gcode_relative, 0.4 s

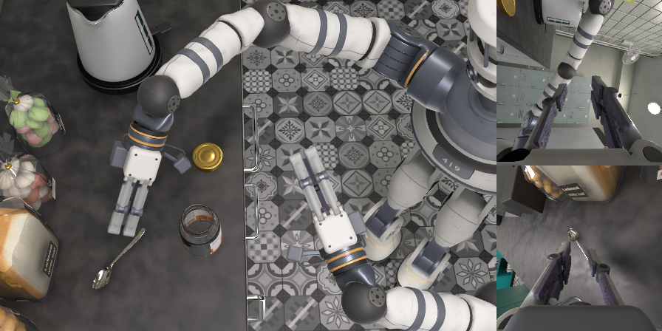R 661 -340 71, 71 21 -68, -36 -71 -60, 28. L 407 -146 172, -43 -89 17, 26 7 96, 40. Camera 779 98 1024, -32 -33 -89, -69 72 -2

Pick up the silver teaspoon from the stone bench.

T1 G91 G1 X5.7 Y1.6 Z-3.6 A-0.8 B-1.9 C3.6 S28.0
